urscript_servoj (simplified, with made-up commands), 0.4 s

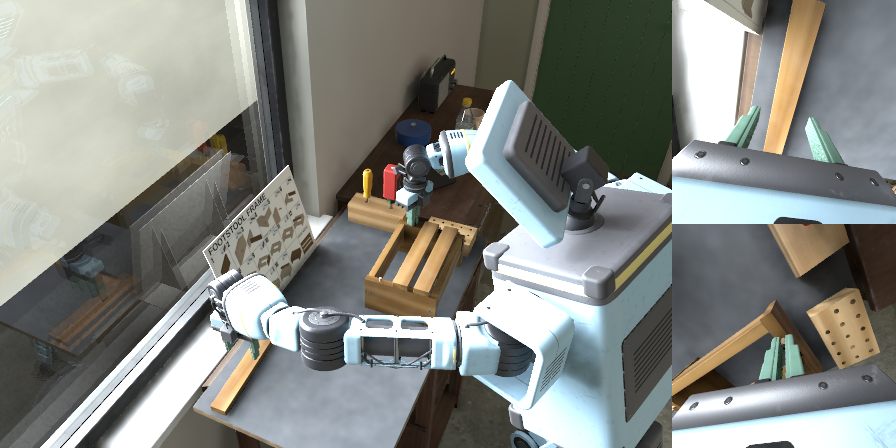R joints 114 21 -107 70 100 -78 47, 586 -141 974, 1 0 -100, 1 -100 0, 6. L joints 107 46 -107 49 102 -77 -66, 587 493 929, -1 -1 -100, -92 -39 1, 64. Torso joints 472. Base. Camera -294 955 2078, 58 -52 -62, -69 -72 -4
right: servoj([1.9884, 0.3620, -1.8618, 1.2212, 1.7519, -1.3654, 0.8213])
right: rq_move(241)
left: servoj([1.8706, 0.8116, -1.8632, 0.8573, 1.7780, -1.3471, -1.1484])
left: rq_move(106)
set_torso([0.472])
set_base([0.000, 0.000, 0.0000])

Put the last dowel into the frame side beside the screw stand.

right: servoj([1.9641, 0.3562, -1.8682, 1.2107, 1.7374, -1.3454, 0.8186])
right: rq_move(255)
left: servoj([1.8731, 0.8060, -1.8617, 0.8469, 1.7792, -1.3509, -1.1531])
set_torso([0.471])
set_base([0.000, 0.000, 0.0001])
